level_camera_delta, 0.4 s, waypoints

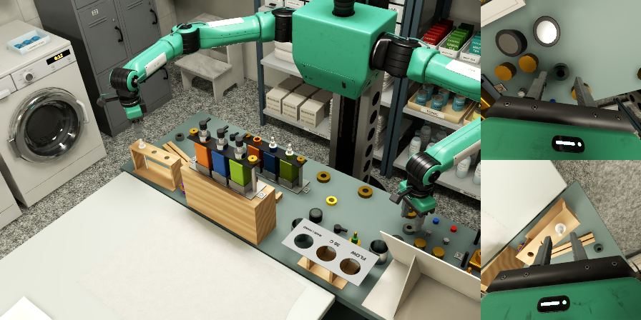R -423 986 1331, 1 100 -1, -36 1 93, 34. L 437 1114 983, 0 100 0, -35 0 94, 52. Base. Camera 1162, -5 65 76, 100 7 0

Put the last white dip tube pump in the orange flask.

R500546499500500501500 L500500500 B500500500
